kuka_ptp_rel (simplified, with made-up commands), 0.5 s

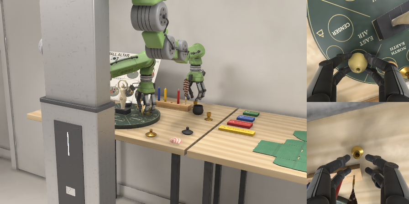R joints -5 41 27 21 145 107 -109, 665 -148 63, 0 0 -100, -18 -98 0, 35, tips 19 -25 147, 18 26 147, -18 26 146, -18 -26 147. L joints -36 -30 71 61 45 -127 -39, 373 -13 43, 0 0 -100, 50 87 0, 25, tips 19 20 146, 18 -21 145, -18 -20 145, -18 21 145. Torso joints 729. Base. Camera -1116 -900 563, 84 48 -27, 50 -87 1

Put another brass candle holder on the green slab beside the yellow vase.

R: PTP_REL {A1 0.28, A2 4.51, A3 -9.98, A4 -0.91, A5 4.45, A6 -8.59, A7 3.59}
R: GRIP(15.6)
R: SET_thumb({thumb_x 0.0, thumb_y 7.1, thumb_z 0.1})
R: SET_index({index_x 0.0, index_y -5.7, index_z 0.0})
R: SET_middle({middle_x 0.0, middle_y -5.7, middle_z 0.0})
R: SET_ring({ring_x 0.0, ring_y 5.7, ring_z 0.0})
L: PTP_REL {A1 -0.01, A2 -0.01, A3 0.36, A4 -0.12, A5 0.21, A6 -0.35, A7 0.23}
L: GRIP(33.0)
L: SET_thumb({thumb_x 1.3, thumb_y 11.9, thumb_z 2.2})
L: SET_index({index_x -1.0, index_y -14.5, index_z 3.4})
L: SET_middle({middle_x -1.0, middle_y -14.3, middle_z 3.4})
L: SET_ring({ring_x -1.0, ring_y 15.1, ring_z 3.5})
